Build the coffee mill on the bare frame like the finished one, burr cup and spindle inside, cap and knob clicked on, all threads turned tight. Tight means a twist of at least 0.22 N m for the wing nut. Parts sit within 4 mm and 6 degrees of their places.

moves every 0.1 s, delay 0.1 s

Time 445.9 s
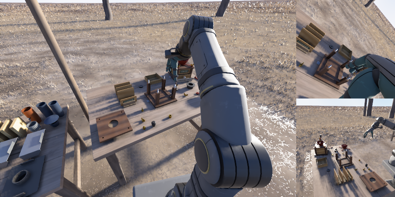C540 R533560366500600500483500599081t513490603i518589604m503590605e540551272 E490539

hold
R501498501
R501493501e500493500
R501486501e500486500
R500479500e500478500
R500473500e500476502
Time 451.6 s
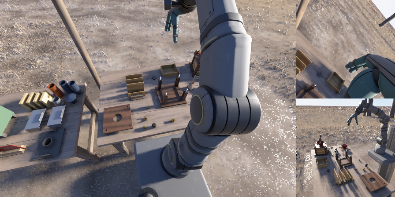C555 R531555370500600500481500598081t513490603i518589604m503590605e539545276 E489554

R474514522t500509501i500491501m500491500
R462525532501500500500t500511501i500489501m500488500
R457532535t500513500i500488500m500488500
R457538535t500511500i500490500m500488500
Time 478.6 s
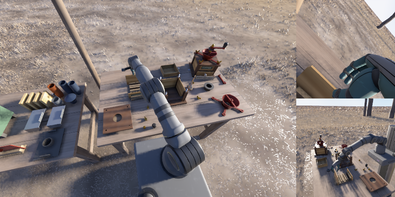C555 R478653424499600505482494598022t513522605i518556605m503557606e511590324 E489554

R501524498500499500500
R501521498
R501514499
hold
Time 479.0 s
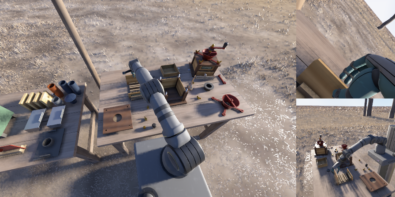C555 R478660423499600505481494598022t513522605i518556605m503557606e511592325 E489554

hold
R500499500
hold
Rt501509500i500495500m500495500
Rt501511500i500489500m500490500
hold
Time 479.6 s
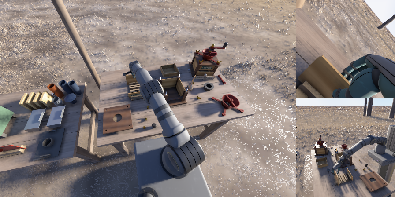C555 R478661423499600506481494598020t513523605i518556606m503556606e511592325 E489554

Rt500505499
hold
Rt499504498i499497499m500499499
Rt499506497i499496498m501498498
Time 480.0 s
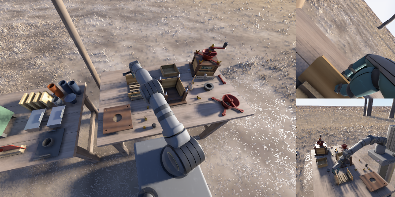C555 R478661423499600506481494598004t514531605i518547606m503547606e511592325 E489554

Rt499508497i499495498
R501499500t499509497i499494497
Rt500510498i499494498m500497499
Rt500511498i500493498
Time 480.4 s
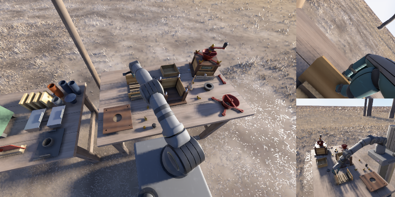C555 R478661423499600505481494598002t512532604i517546605m504547605e511592325 E489554

hold
hold
hold
R501490500
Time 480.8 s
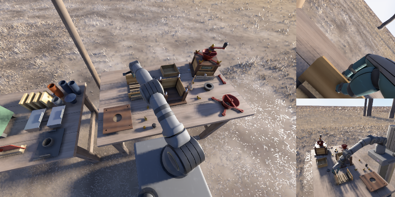C555 R478661423499600506481494598002t512533605i518547606m504547605e511592325 E489554

R501480500
R501474500
R501475500
R500483500
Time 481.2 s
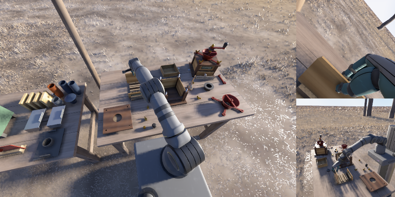C555 R478655423499600506481494598002t512533605i518546606m504547605e511590324 E489554

R500491500
hold
hold
hold
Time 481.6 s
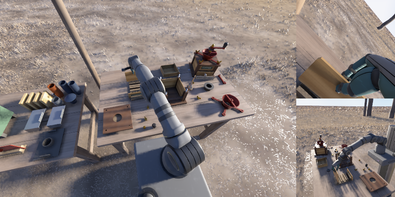C555 R478652423499600505481494598002t512532605i518546606m504548605e511588323 E489554

R502490499500505500500
R504479498500511500500
R508469495500517500500
R513467492500521500500
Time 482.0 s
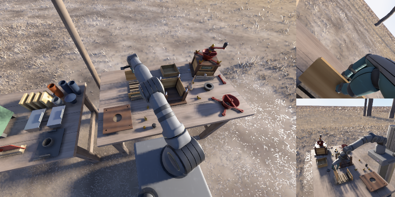C555 R479646423499600505491494599002t512532605i518546606m504548605e509586321 E489554

R518467489500523500500
R522469487500523500500
R525472485499523500500
R528475484499523500500
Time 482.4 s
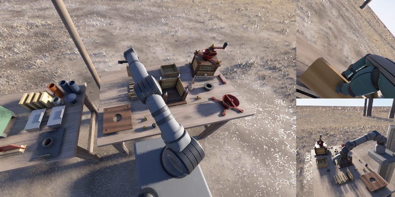C555 R486636418500600505519495598002t512532605i518546606m504548605e506579315 E489554

R529478483499522500500e492486483
R530480482499522500500
R530481482499522500500
R531483481499523500500
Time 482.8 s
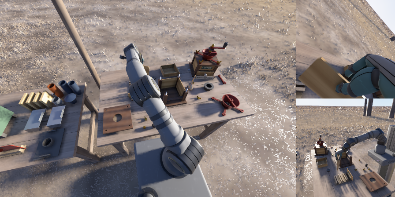C555 R496628412501600504545496589002t512532605i518546606m504548605e504573309 E489554

R532484481500523500500
R533486481500523500500
R533486481499523500500
R533488481499523500500
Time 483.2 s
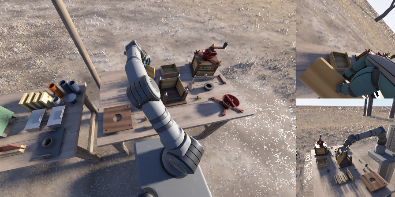C555 R507623405502600504568496573002t512532605i518546606m504548605e503570305 E489554

R533488480499522500500
R533490480499522500500
R533491480499522501500
R534492480500523501500
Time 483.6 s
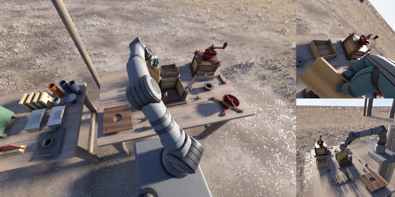C555 R517620399502600503584497555002t512532605i518546606m504548605e504568303 E489554

R534494480500523500500
R534496480500523500500
R532501481499522500500
R529506483499520500500
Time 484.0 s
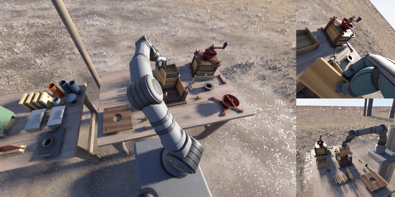C555 R528618392502600502596497529002t512532605i518546606m504548605e505566302 E489554

R520516489499514500500
R511524494500508500500
R504529498
R501528500
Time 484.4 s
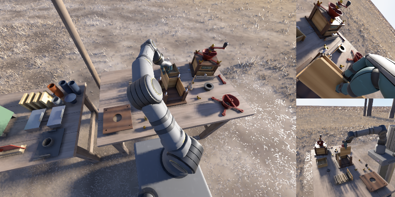C555 R535625388502600502599498513002t512532605i518546606m504548605e504567303 E489554

R501518500
R501509500
hold
hold
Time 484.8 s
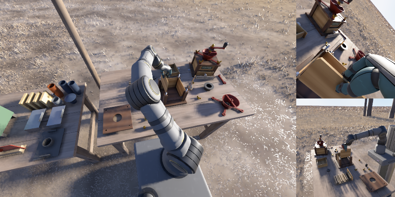C555 R535630387502600502599498513002t512532605i518546606m504548605e503569304 E489554

hold
R500501501499500501500
R500503501
R500506501499501501500
R500507501
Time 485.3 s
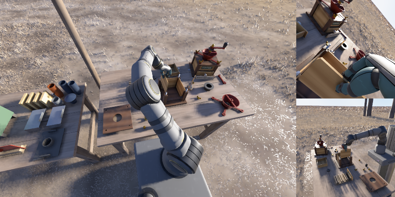C555 R535631388501600501599498513002t512532605i518546606m504548605e503569304 E489554

R500505501
hold
R501500500
hold
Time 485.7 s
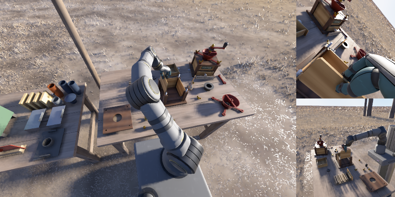C555 R534633388501600500599499512002t512532605i518546606m504548605e503570305 E489554

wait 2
R501514500
R501529500
R501541500
R501544500t499501499i500499500m500499500
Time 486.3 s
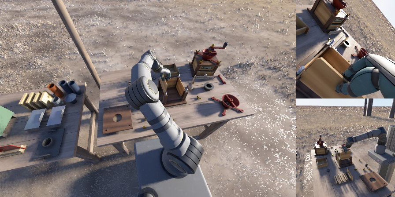C555 R535639388501600500599499513002t512532605i518546606m504548605e502571306 E489554

R501544500t499502498i500499499m499498500
R501542500t499503496i499498498
R501535500t500505496i499497498m499497499
R501525499t501507496i499497498m500496498
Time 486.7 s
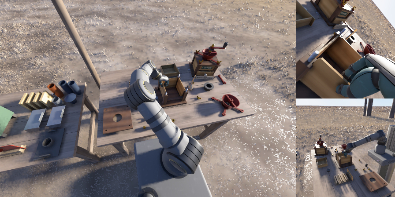C555 R535656388501600500599499513003t511531603i517546605m503547606e499579310 E489554

R501513500t501509497i500496499m501496497
R500505500
R500501500
hold
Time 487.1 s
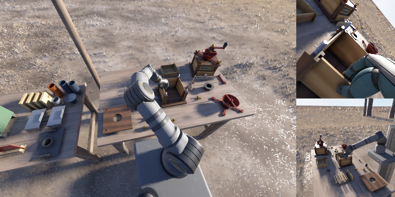C555 R535659388501600500599499512002t511532603i518546605m503547605e499580311 E489554

hold
Rt501506498i500499500m500499500
Rt500502499i500499500m500499500
Rt500499500i500501500m500501500
R501497500t500498500
R501486500500499500500t500498500i500502499m500502499
R502475500500497500500t500498500i500503500m500503500
R502473500500492500500t500494500i500508500m500507500
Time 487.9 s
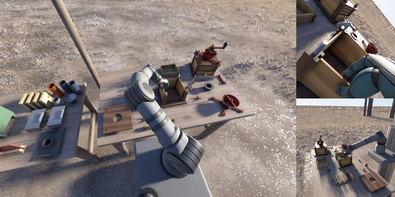C555 R535658388501600500599499513006t511530603i518548605m503549605e499579310 E489554

R500479500500487499500t501494500i500508500m500507500
R491487500500482499500t501495501i500506500m500505500
R481493499500479499500t501497501
R474497499500478500500t501498501
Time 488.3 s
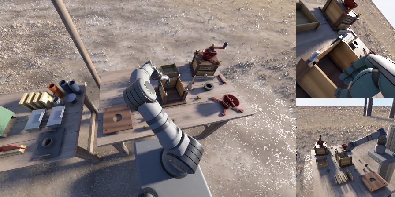C555 R534650388502600501596498526019t512524603i518555605m503556605e500573306 E489554

R471499499500477500500
R471500499501477499500
R470502499501476499500
R471503499500476500500
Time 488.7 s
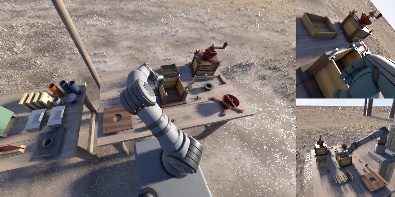C555 R524649387502600502586497552022t512522604i518556605m503556605e499569300 E489554

R471503499500476500500
R472503499500477500500
R471504499501477499500
R472504499501477500500
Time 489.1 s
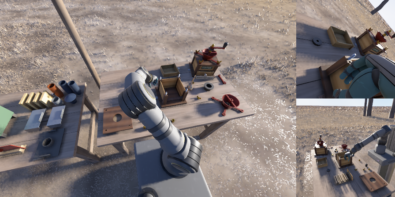C555 R512651387502600503564496577022t512522604i518556605m503556605e499566295 E489554

R472505499500476500500
R472506499500476500500
R472506499500476500500
R472507499501477500500
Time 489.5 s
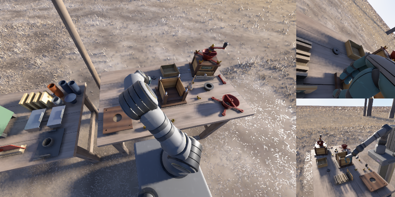C555 R503652387502600504543496590022t512522604i518556605m503556605e500564294 E489554

R473508499501477500500
R473510499501476500500
R475512499500476500500
R477515500500476501500
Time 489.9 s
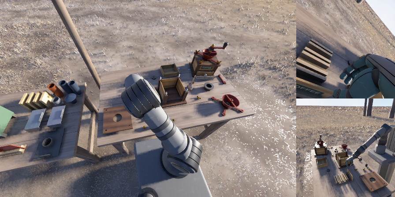C555 R492656386501600505511495599022t512522604i518556605m503556605e503563297 E489554

R480518500501477501500
R486520500501481501500
R492520499500486501500
R498514500500492500500
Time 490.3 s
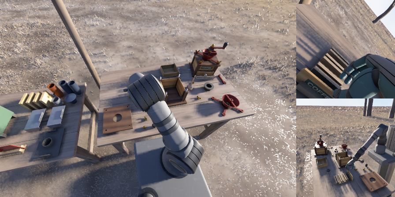C555 R486662386500600506487494599022t512522604i518556605m503556605e506564301 E489554

hold
R501501500
hold
hold
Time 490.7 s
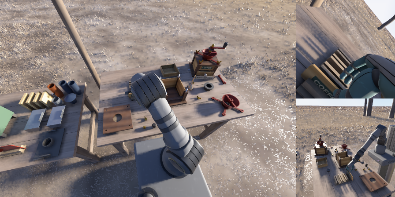C555 R485665386500600506480494598022t512522604i518556605m503556605e507565304 E489554

R501509501499500501500
R501518501499501501500
R501523501
R501521501
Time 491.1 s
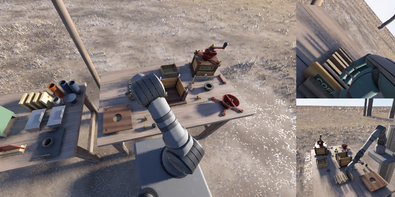C555 R485669386499600505481495598022t512522604i518556605m503556605e506567305 E489554

R501513500
R501506500
hold
hold
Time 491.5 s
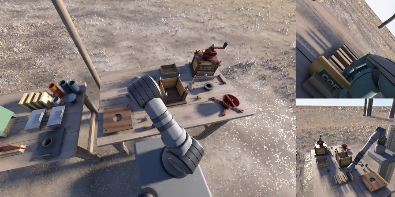C555 R485673386499600505481495598022t512522604i518556605m503556605e504571307 E489554

hold
R500500501t501511500i500489500m500490500
hold
Rt501509500m500492500
hold
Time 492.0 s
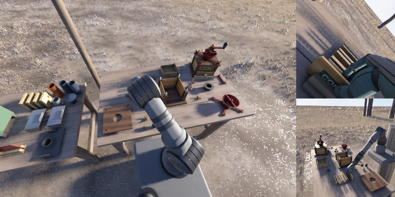C555 R485674387499600505481495598005t513530605i518548606m503548605e504571307 E489554

Rt500503500i500497500
Rt500505499i500496499m501498500
Rt500507498i500495499m501498499
Rt500509497i499495498m501497499
Rt499510496i499494497
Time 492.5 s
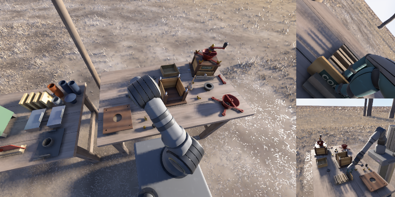C555 R485673387499600505481495598003t513532605i518546606m504547606e504571307 E489554

Rt499510496m499497498
hold
R501499500
hold
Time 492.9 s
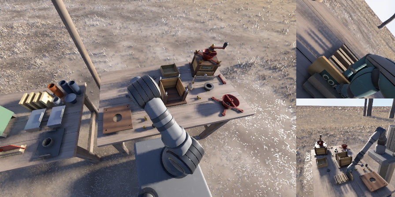C555 R485674387499600505481495598002t512532604i518546605m503547605e504571307 E489554

R501498500
R501490500
R501481500
R501475500
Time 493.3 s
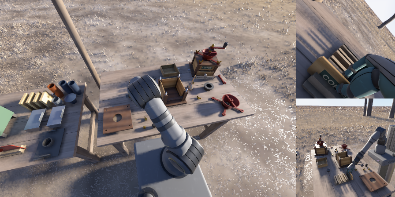C555 R485673386499600505481495598002t512532604i518546605m503547605e504570306 E489554

R501475500
R501483500
hold
hold
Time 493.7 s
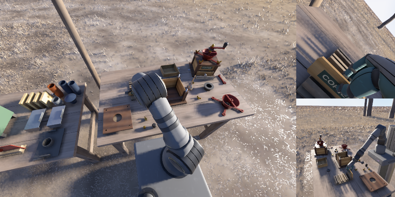C555 R485664386499600505481494598002t512532604i518546605m503547605e508565304 E489554

hold
R504484500
R510468499
R523455496
